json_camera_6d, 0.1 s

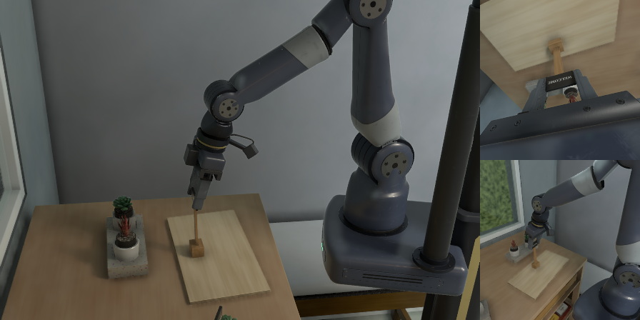R -95 78 1293, -28 88 39, 24 46 -86, 49. Camera 1682, 2 -89 -46
{"arm": {"position": [-0.095, 0.078, 1.293], "rotation": [0.929, 0.148, 0.339, 0.240, 0.458, -0.856], "gripper": 0.049}}

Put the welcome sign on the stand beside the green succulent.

{"arm": {"position": [-0.095, 0.075, 1.292], "rotation": [0.929, 0.148, 0.339, 0.240, 0.457, -0.857], "gripper": 0.047}}
